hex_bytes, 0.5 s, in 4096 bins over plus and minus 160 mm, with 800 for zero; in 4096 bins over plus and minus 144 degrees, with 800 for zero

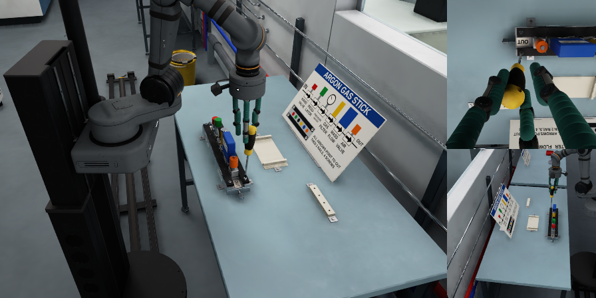R 67 621 928, 1 100 0, -83 1 56, 37. Base. Camera 846, 0 59 81, 100 0 0

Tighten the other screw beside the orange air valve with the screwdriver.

80D7EE7FF802800579C71800800800
